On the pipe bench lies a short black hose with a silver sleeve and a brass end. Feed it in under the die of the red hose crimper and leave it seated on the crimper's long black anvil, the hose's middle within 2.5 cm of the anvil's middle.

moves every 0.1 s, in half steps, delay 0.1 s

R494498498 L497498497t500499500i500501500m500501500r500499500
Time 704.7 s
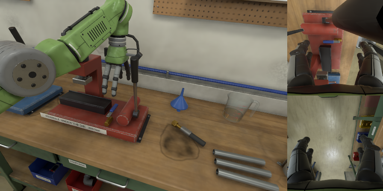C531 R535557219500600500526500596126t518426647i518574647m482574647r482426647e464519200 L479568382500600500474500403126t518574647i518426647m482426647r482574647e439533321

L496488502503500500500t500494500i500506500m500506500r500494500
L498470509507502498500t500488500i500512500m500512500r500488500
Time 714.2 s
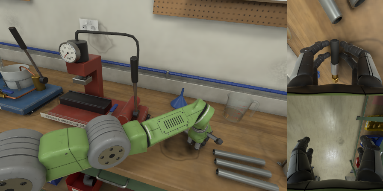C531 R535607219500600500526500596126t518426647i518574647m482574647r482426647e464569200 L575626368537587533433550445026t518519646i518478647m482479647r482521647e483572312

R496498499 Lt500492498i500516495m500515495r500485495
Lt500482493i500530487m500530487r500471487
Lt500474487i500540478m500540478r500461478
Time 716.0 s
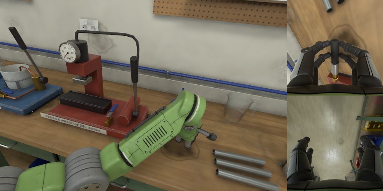C531 R535607219499600500526500596126t518426647i518574647m482574647r482426647e464569200 L553608356533584543447554434021t518517645i518480646m482481646r482519646e470592302

L401462473504474501500
L399466482503474503500
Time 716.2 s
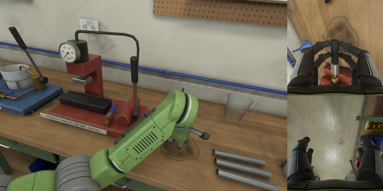C531 R535607219499600500526500596126t518426647i518574647m482574647r482426647e464569200 L543604353530583547454556431021t518517645i518480646m482481646r482519646e465596299

L396468488503476503500
L396472495502478501500
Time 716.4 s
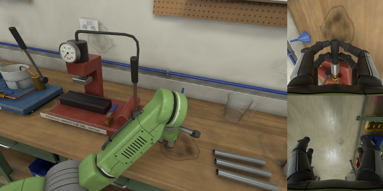C531 R535607219499600500526500596126t518426647i518574647m482574647r482426647e464569200 L532601351526582551460557428021t518517645i518480646m482481646r482519646e460598296

L397474504500478503500
L396476514500480503500
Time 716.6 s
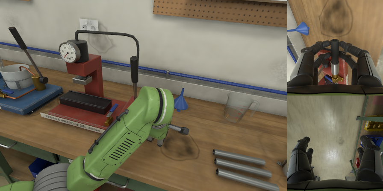C531 R535607219499600500526500596126t518426647i518574647m482574647r482426647e464569200 L521598351522582553466558426021t518517645i518480646m482481646r482519646e455599295

L396478521500482503500
L396480529499484504500
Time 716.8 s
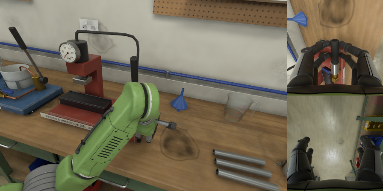C531 R535607219500600500526500596126t518426647i518574647m482574647r482426647e464569200 L511596353519582555471558424021t518517645i518480646m482481646r482519646e449599294

L399482539499486504500
L402486547499488504500
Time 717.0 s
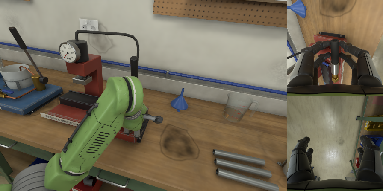C531 R535607219500600500526500596126t518426647i518574647m482574647r482426647e464569200 L500594356515582556475558422021t518517645i518480646m482481646r482519646e444599295

L407490554497490503500
L412492560497492503500
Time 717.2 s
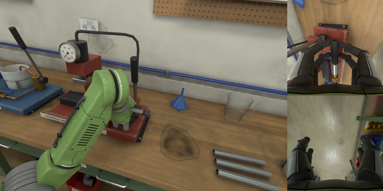C531 R535607219500600500526500596126t518426647i518574647m482574647r482426647e464569200 L490593361512582556478557421021t518517645i518480646m482481646r482519646e439598296

L416494568497494503500
L422498573495496503500
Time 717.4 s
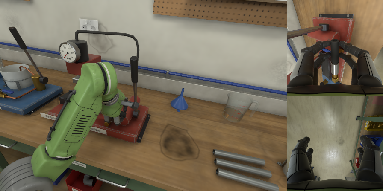C531 R535607219500600500526500596126t518426647i518574647m482574647r482426647e464569200 L481592368510583555480556420021t518517645i518480646m482481646r482519646e436598299

L428502578495498503500
L435504583496500502500
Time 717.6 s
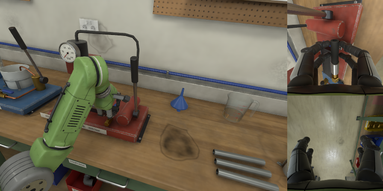C531 R535607219500600500526500596126t518426647i518574647m482574647r482426647e464569200 L473593376509584553481554418021t518517645i518480646m482481646r482519646e434598304

L443508583496500502500
L453510577496502502500
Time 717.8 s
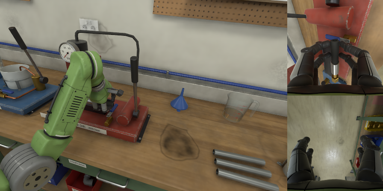C531 R535607219500600500526500596126t518426647i518574647m482574647r482426647e464569200 L466593385508585551480552417021t518517645i518480646m482481646r482519646e432597310

L463510565497502503500
L474506551499502502500
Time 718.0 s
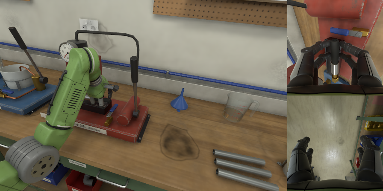C531 R535607219500600500526500596126t518426647i518574647m482574647r482426647e464569200 L461595394508587549479550416021t518517645i518480646m482481646r482519646e431596316

L485504531499502502500
L493500515
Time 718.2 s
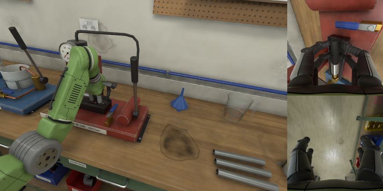C531 R535607219500600500526500596126t518426647i518574647m482574647r482426647e464569200 L458596400507587548478548415021t518517645i518480646m482481646r482519646e430596320

L496498505
hold
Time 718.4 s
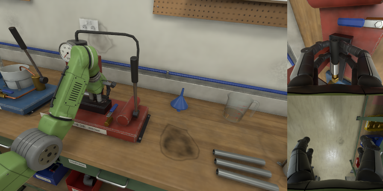C531 R535607219500600500526500596126t518426647i518574647m482574647r482426647e464569200 L458597402507588547478548415021t518517645i518480646m482481646r482519646e430595322

hold
hold
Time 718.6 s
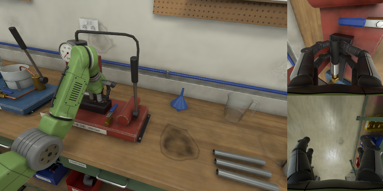C531 R535607219500600500526500596126t518426647i518574647m482574647r482426647e464569200 L458597402507588548478548415021t518517645i518480646m482481646r482519646e430596322

hold
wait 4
L487504503
